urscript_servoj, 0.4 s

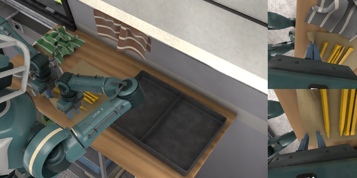R joints 105 17 -111 121 94 -68 11, 311 -19 19, 0 1 -100, 100 -1 0, 26. L joints 113 37 -119 132 94 -67 0, 315 126 33, 1 1 -100, 100 0 1, 2. Torso joints 320. Base. Camera -255 -763 1290, 51 38 -78, 60 -80 0
servoj([1.8282, 0.2891, -1.9368, 2.1055, 1.6466, -1.1884, 0.1964]) # right
rq_move(194) # right
servoj([1.9721, 0.6437, -2.0827, 2.3043, 1.6366, -1.1750, -0.0077]) # left
rq_move(251) # left
set_torso([0.320])
set_base([0.000, 0.000, 0.0000])

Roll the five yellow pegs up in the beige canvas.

servoj([1.8275, 0.2814, -1.9340, 2.1045, 1.6468, -1.1890, 0.2036]) # right
rq_move(126) # right
rq_move(255) # left
